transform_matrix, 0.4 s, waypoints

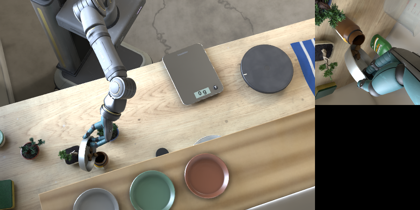R 333 -531 1091, -67 -63 -39, 74 -47 -49, 0, tips 13 33 104, 17 43 105, 4 44 105. Camera 638 -729 2375, -12 30 -95, 89 45 3
matrix: -0.125 0.736 -0.665 0.333 0.616 -0.468 -0.634 -0.531 -0.778 -0.489 -0.395 1.091; gripper: 0.000; thumb: 0.013 0.033 0.104; index: 0.017 0.043 0.105; middle: 0.004 0.044 0.105

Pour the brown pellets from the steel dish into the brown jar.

matrix: -0.194 0.702 -0.685 0.337 0.671 -0.415 -0.615 -0.533 -0.716 -0.579 -0.391 1.097; thumb: 0.015 0.056 0.094; index: 0.016 0.026 0.096; middle: 0.004 0.033 0.099
